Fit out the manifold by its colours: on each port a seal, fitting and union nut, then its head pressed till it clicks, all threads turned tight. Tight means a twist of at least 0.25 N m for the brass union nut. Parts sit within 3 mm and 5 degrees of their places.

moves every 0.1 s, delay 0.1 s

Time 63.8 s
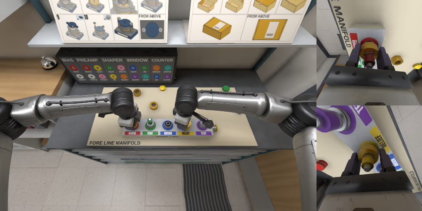C558 R531634310512599494453500412051e602576288 L471634309500600500517500599043e394574286 E500559

R503499499503500506500
R503498498504500507500
R503498498504500507500
R503499499502499505460
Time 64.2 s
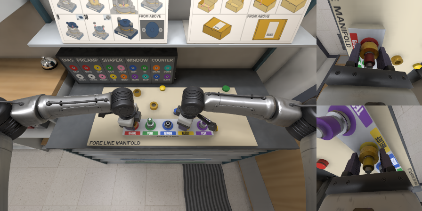C558 R532634309503600499453500412051e607576285 L471634309500600500517500599043e394574286 E500559

R502500500501497502460
R500500500500494500460
R500500500500495500460
R500500500500498500460
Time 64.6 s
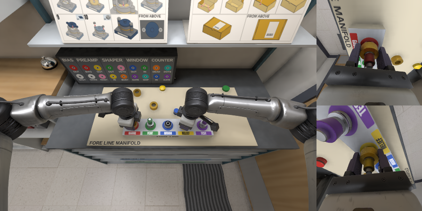C558 R532634309500600500458500409043e609577283 L471634309500600500517500599043e394574286 E500559

R500500500500500500490
R500500500500500500490
R500500500500500500490
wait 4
R500500500500523500500 L500502500500522499500
R500500500500546500500 L500502500500544499500
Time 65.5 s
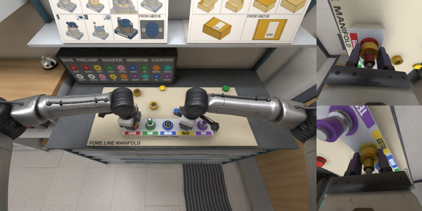C558 R532634309500600500455500411042e609577283 L471634309500600500520500598043e394574286 E500559

R500500500500554500500e501502499 L500502500500553500500e501497501
R500500500500555500500 L500502500500554500500
R500500500500555500500 L500502500500554500500
R500500500500555500500 L500502500500554500500e501495501
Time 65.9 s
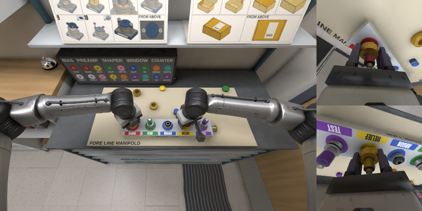C558 R532634309500600500404500471042e609578283 L471634309500600500583500556043e394573286 E500559

R500500500500555500500 L500502500500554500500
R499500500500555500500e499503500 L500502500500554500500
R499500500500555500500 L500502500500554500500
R499500500500555500500 L500502500500554500500
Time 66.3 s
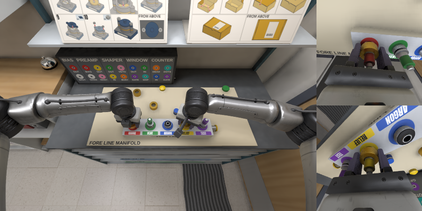C558 R533634309500600500413500550042e609581283 L471634309500600500598500479043e394572287 E500559

R499500500500555500500 L500502500500554500500e502498501
R499500500500555500500 L500502500500555500500
R498500500500555500500 L500502500500555500500
R498500500500555500500 L500502500500554500500e501496501
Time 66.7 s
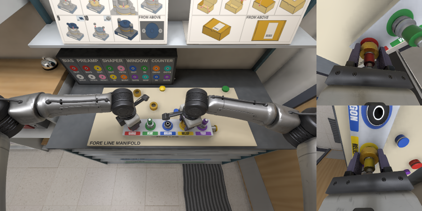C558 R533635309500600500478500597042e610584282 L471635309500600500553500415043e394571287 E500559

R498500501500555500500e500504500 L500502500500554500500
R498500501500555500500 L500502500500554500500
R498500501500555500500 L500502500500554500500
R498500501501555500500 L500502500500554500500e500498501
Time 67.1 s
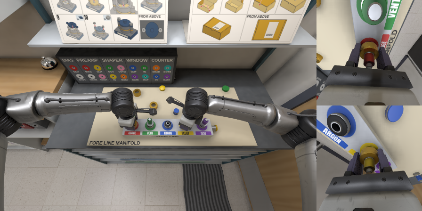C558 R533634309500600500556500583042e609586282 L471634309500600500476500403043e395569287 E500559

R499500501501555500500 L500502500500554500500
R499500501501555500500 L500502500500554500500
R499500502501555500500e499504500 L500502500500554500500e501497501
R499500502501555500500 L500502500500555500500
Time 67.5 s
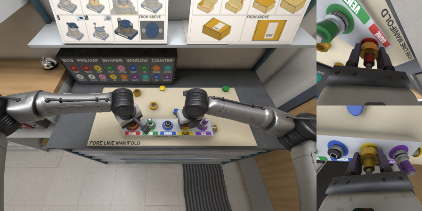C558 R533635308500600499599500515042e609589281 L471634309500600500414500449043e395568287 E500559

R499500502501555500500 L500502500500555500500
R499500502501555500500 L500502500500554500500e500498500
R500500502501555500500 L500502500500554500500
R500500502500555500500 L500502500500554500500
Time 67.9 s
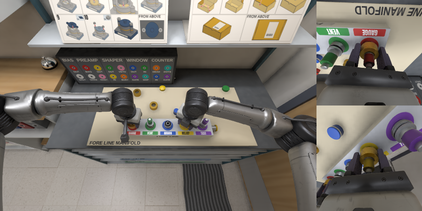C558 R532634309500600500578500438042e609592280 L471634309500600500404500527043e395567287 E500559

R500500501500555500500e498507499 L500502500500554500500e501498501
R500500501500552500510 L500503500500551500510
R500500501500532500500 L500503500500532500508
R500500501500511500500 L500503500500512500500
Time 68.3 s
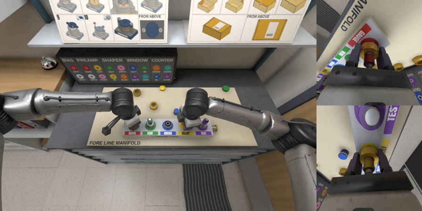C558 R532634309500600500513500401042e609595280 L471634309500600500447500585043e396566287 E500559

R500500501500502500500
hold
hold
hold
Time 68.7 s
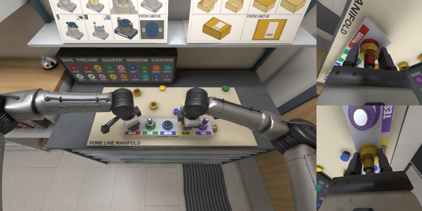C558 R532634309500600500509500400042e608596280 L471635309500600500451500587051e396566287 E500559

hold
hold
hold
hold
R500500500500477500500 L500499500500477500500
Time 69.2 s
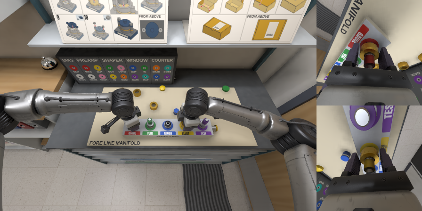C558 R532634309500600500509500400052e608596279 L471635309500600500451500587051e395566287 E500559

R500500500500453500500 L500499500500454500500e500500500
R500500500500445500500 L500500500500445500500
R500500500500445500500 L500500500500444500500
R500500500500444500500e502489502 L500500500500444500500e500501499
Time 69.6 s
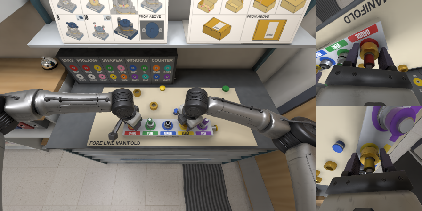C558 R532634309500600500560500420052e609594280 L471635309500600500413500549051e395567287 E500559

R501500500500444500500 L500500500500444500500
R501500500501444500500 L500500501500444500500
R500500500500444500500 L500500500500444500500e500502500
R499500500500445500500 L500500499500444500500
